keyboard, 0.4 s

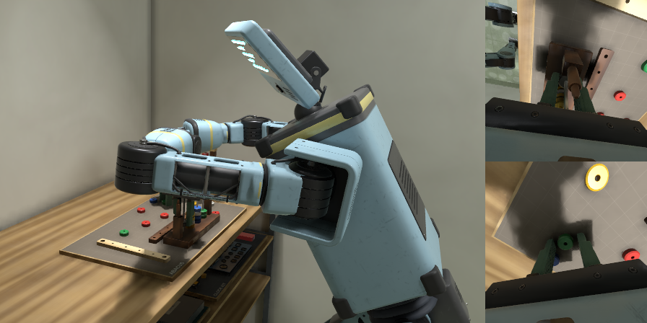R -229 546 1470, 0 100 0, 55 0 -83, 38. L -137 501 1198, 0 100 1, -94 -1 35, 25. Base. Camera 573, 1 26 96, 100 -5 0

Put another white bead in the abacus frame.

R> x38 L> f1 z13
